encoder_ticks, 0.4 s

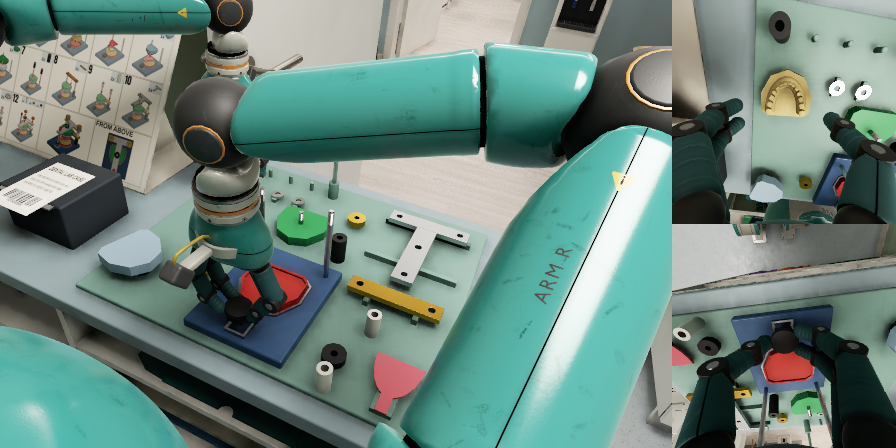R joints 147 48 -87 125 113 -75 18, 336 3 63, 10 3 -99, 7 100 4, 22, tips 0 -21 144, 12 18 146, -12 19 146. L joints 136 60 -96 79 -68 90 -40, 586 184 77, 1 3 -100, 9 -100 -3, 89, tips 0 54 146, 12 -53 147, -12 -53 147. Torso joints 371. Base. Camera 24 -224 467, 75 29 -60, 41 -91 8
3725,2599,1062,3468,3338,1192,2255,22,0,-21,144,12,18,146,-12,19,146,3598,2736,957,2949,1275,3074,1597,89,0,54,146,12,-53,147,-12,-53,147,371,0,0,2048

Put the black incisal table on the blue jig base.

3717,2589,1041,3482,3312,1217,2278,8,0,-7,140,12,8,143,-12,8,143,3598,2736,957,2950,1275,3074,1598,90,0,55,146,12,-54,147,-12,-54,147,371,0,0,2048
